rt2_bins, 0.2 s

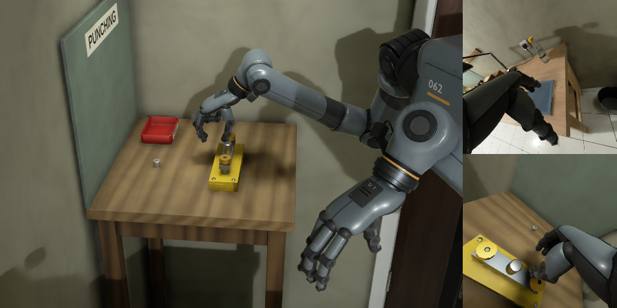R 360 -569 81, 1 0 -100, 85 -53 1, 37, tips 19 23 123, 26 76 125, 6 76 125, -13 40 67. L 484 147 254, 0 0 -100, -100 0 0, 96, tips 17 13 122, 29 -106 123, 6 -107 125, -18 -107 121. Base. Camera 932 684 822, -38 -78 -50, -90 44 0

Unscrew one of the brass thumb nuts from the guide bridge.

0 114 129 128 128 128 128 140 128 126 128 128 128 128 128 128 128 128 128 128 128 128 128 128 128 128 0 128 128 128 128 128 128 128 128 128 128 128 128 128 128 128
